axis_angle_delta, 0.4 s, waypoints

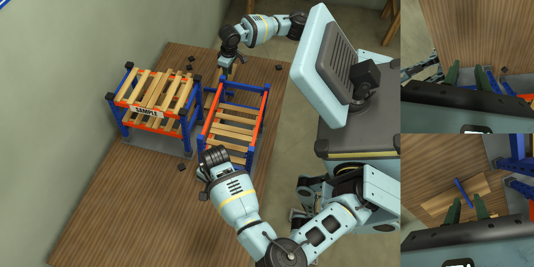R 581 -282 192, 1 1 -100, 21 98 1, 30. L 476 301 233, 0 1 -100, 94 -35 0, 35. Base. Camera 353 724 1198, 20 -54 -82, -95 -30 -4

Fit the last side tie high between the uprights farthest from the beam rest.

right position: 5.0 -3.4 -12.6; rotation: -0.03 0.00 1.00 14.1
left position: 0.0 0.0 0.0
base: 0.0 0.0 0.0
